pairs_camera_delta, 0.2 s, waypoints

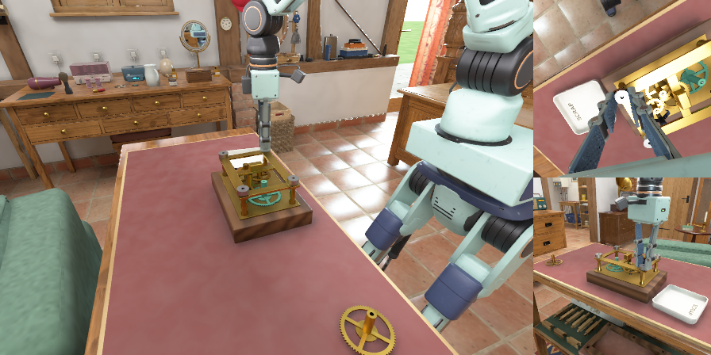R -5 -94 728, 1 86 51, 12 51 -85, 22. Base. Camera 428, -1 -86 -52

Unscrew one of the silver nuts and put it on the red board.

position x=+0 y=-1 z=+0 rotation rx=-0.5 ry=-46.4 rz=-27.9 grip=-7 | base forward=+0 left=+0 turn_left=+0.0
